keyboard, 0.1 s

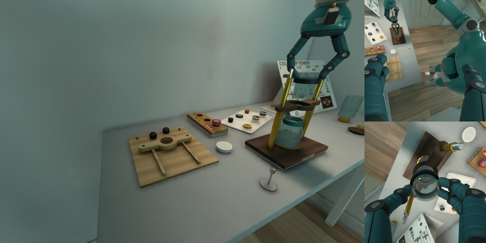R 346 43 423, 2 100 -1, -86 2 50, 41, tips 0 -29 145, 12 29 147, -12 29 147. L -125 -330 164, 69 72 -6, 9 -17 -98, 126, tips 0 75 145, 12 -74 147, -12 -74 147. Base. Head -9 24. Camera 1051, 0 41 91, 100 0 0

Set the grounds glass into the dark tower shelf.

R> x15
